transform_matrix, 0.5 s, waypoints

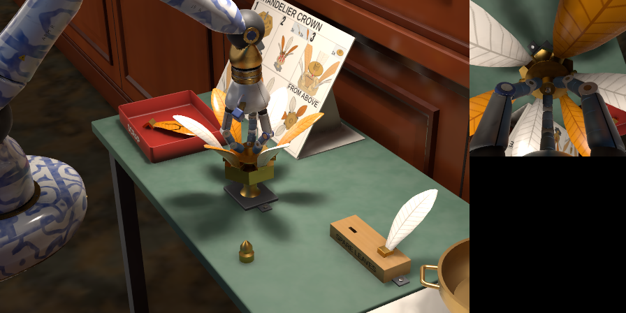R 561 -57 923, 1 2 -100, -38 93 1, 22, tips 0 -19 146, 17 9 145, -16 9 146. Base. Camera -54 -1323 1694, 36 79 -49, 90 -44 -4
matrix: -0.927 -0.375 0.012 0.561 -0.375 0.927 0.020 -0.057 -0.019 0.014 -1.000 0.923; gripper: 0.022; thumb: 0.000 -0.019 0.146; index: 0.017 0.009 0.145; middle: -0.016 0.009 0.146
base: 0.000 0.000 0.000

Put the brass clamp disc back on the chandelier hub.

matrix: -0.927 -0.375 0.010 0.560 -0.375 0.927 0.016 -0.057 -0.015 0.011 -1.000 0.921; gripper: 0.019; thumb: 0.000 -0.020 0.146; index: 0.018 0.009 0.145; middle: -0.017 0.009 0.146
